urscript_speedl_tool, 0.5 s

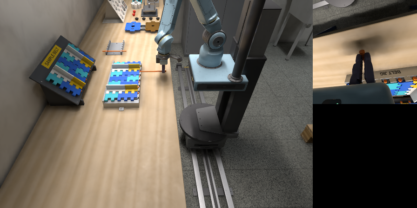R 36 687 1026, 0 100 0, 1 0 -100, 6. Base. Camera 738, -1 68 73, 100 1 0

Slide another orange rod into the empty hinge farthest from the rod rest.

speedl(in_tool([-0.110, 0.000, 0.000, 0.00, 0.00, 0.00]), a=5)
rq_move(255)
set_base([0.000, 0.000, 0.000])
